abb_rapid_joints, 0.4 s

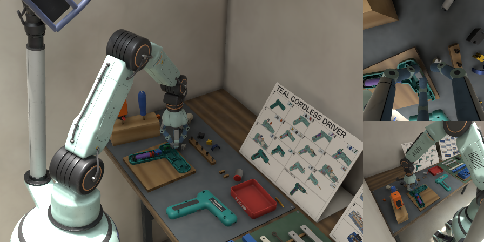R joints -25 27 107 -9 41 85, 409 195 44, -2 -5 -100, 61 -79 3, 25, tips 0 -18 146, 21 12 147, -17 9 146. Torso joints 256. Base. Camera -339 -1124 1263, 41 69 -59, 86 -51 0
MoveAbsJ [-25.5,26.7,106.9,-8.9,40.8,84.9], vmax, fine, tool0;
g_MoveTo 25.4;
Set_thumb [0.0,-17.9,146.1];
Set_index [21.5,12.3,146.5];
Set_middle [-17.3,8.8,146.4];
Set_torso [255.7];
Set_base [0.0,0.0,0.0];

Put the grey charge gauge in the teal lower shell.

MoveAbsJ [-25.5,26.9,106.9,-8.9,40.6,85.0], vmax, fine, tool0;
g_MoveTo 10.9;
Set_thumb [0.0,-14.0,144.3];
Set_index [20.9,12.8,146.6];
Set_middle [-13.3,3.4,144.0];
Set_base [-0.1,-0.1,0.0];
